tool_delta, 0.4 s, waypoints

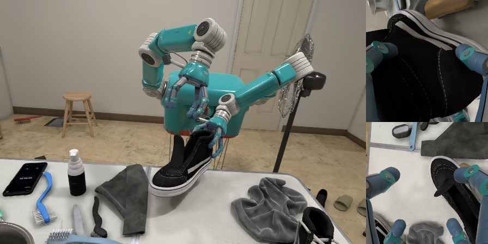R 15 200 571, -29 89 -37, 54 47 70, 77, tips 0 -47 123, 47 0 123, 0 44 123, -47 0 123. L 107 374 686, -47 53 -70, -38 60 71, 78, tips 0 49 123, 49 0 123, 0 -43 123, -46 0 123. Camera 512, 3 38 92, 100 -9 0

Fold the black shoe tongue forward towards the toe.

R500500485500500500503t500500500i501500500m500503500r499500500 L509482531510492492485t500471494i453504484m502539485r543504485
